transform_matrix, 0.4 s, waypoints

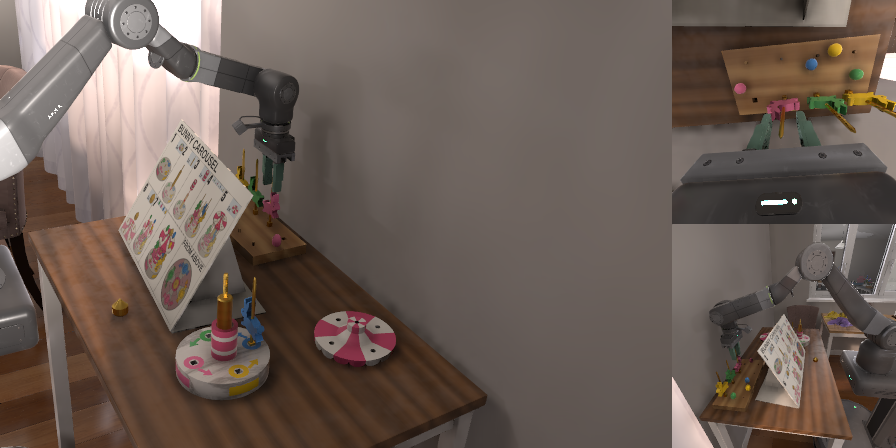R 735 73 938, 1 0 -100, -1 100 0, 35. Base. Camera 10 -1172 1570, 53 72 -45, 83 -55 10
matrix: -1.000 -0.006 0.006 0.735 -0.006 1.000 0.000 0.073 -0.006 0.000 -1.000 0.938; gripper: 0.035
base: 0.000 0.000 0.000

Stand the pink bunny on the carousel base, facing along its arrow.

gripper: 0.000
